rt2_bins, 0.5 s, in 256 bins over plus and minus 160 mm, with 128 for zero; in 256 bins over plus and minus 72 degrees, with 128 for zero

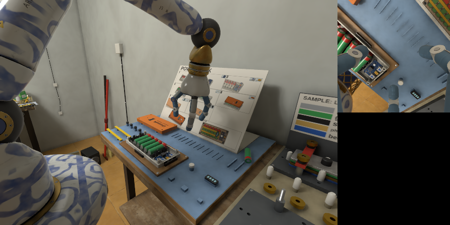R 510 45 986, -3 18 -98, 40 -90 -18, 83, tips 0 -50 147, 43 25 147, -43 25 147. Base. Camera 197 -349 1184, 48 81 -33, 86 -51 -1

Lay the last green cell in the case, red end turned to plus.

0 197 56 128 115 125 145 102 128 127 128 129 129 128 128 128 128 128 128 128
